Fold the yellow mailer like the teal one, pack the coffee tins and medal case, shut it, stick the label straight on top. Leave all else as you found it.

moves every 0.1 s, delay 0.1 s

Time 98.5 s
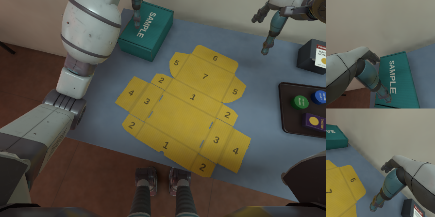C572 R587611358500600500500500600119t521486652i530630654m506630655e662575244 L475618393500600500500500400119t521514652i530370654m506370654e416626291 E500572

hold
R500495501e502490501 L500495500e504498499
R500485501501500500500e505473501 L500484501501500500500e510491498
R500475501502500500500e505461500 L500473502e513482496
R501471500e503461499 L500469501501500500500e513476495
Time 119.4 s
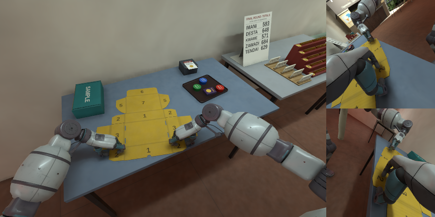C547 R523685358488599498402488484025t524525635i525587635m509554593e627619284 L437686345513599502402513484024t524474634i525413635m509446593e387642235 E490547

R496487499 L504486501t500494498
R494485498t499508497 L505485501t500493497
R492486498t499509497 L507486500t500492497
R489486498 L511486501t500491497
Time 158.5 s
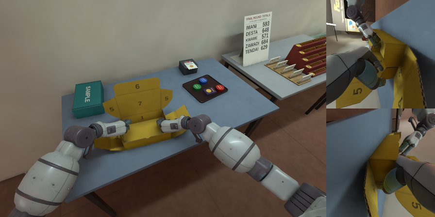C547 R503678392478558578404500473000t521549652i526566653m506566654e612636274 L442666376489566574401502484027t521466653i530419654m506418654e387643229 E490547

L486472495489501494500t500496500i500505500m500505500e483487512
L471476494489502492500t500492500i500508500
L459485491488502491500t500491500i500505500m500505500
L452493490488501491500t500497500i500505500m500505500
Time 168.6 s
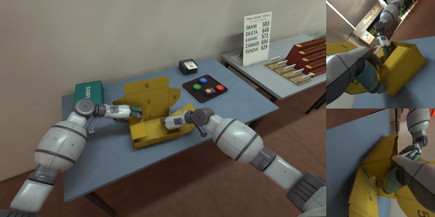C547 R508679394478568570404500470000t520548652i526567654m507563652e615631280 L459666385534586538408540493062t521485653i530403654m506402654e394638259 E490547

R512504502 Lt500496500m500499500
R511504502 Lt500498500i500499500
R506504502t507534484m500489494
Lt500499500m500499500
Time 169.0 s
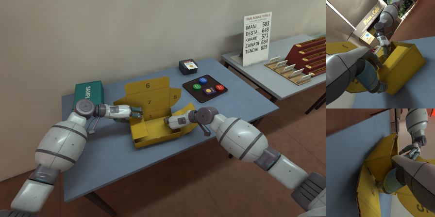C547 R513679394478569569405500470000t520548652i526566654m507564653e618630280 L459666385535586538409540493061t521484653i530403654m506402654e394638259 E490547

Li500499500
hold
R501504500500501500500 Lt501500500
R503506501502501500500 Lt500499500i500501500m500501500
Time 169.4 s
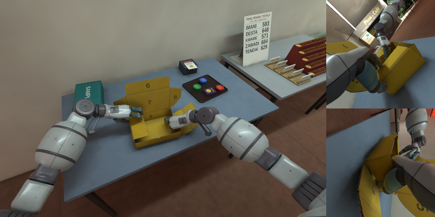C547 R513679395478569569405500470000t519548652i526566653m505564652e618630280 L459666385535586537409540493062t521484653i529402654m506401654e394638259 E490547

R505507501504501501500
R505508500506501502500
R503509500507501502500t509534484i503481491m502487494
R502509500508500502500
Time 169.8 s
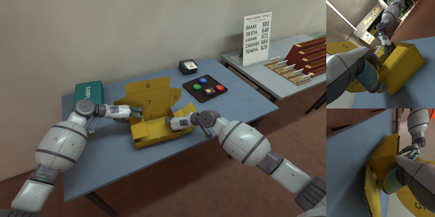C547 R515680395477562575404500471000t519548652i526565653m505565653e619631277 L459666385535586537409540493061t521484653i529402654m506402654e394638259 E490547

R502509499507500502500t507535484i503480490m502489495
R502510500
hold
Li501499500m500499500
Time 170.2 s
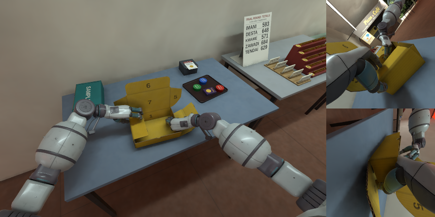C547 R515680395478560577404501472000t519548652i525564653m506565653e620631275 L459666385535586537409540493061t521484653i529402654m506402654e394638259 E490547

Li501501500m500501500
R501509500503499502500
R501508500499499501500
R501507501496499499500 L501502500500498501500i500501500m500499500
R501505502493499498500 L502505496501494503500m500499500
